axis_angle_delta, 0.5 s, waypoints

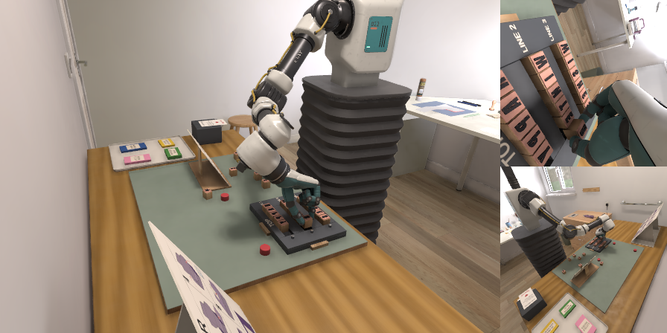R 447 -390 63, 43 18 -88, -39 92 0, 9, tips 16 30 124, 16 64 125, 6 45 62, -10 43 56, -22 41 51. Base. Camera 1063 -714 534, -86 25 -44, 27 96 2

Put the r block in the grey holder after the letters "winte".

position: -0.1 0.0 -1.2; gripper: 0.0; thumb: 0.1 1.2 -0.3; index: 0.2 -1.1 -0.3; middle: 0.0 -0.1 0.1; ring: 0.0 -0.1 0.0; little: 0.1 0.0 0.0
base: 0.0 0.0 0.0
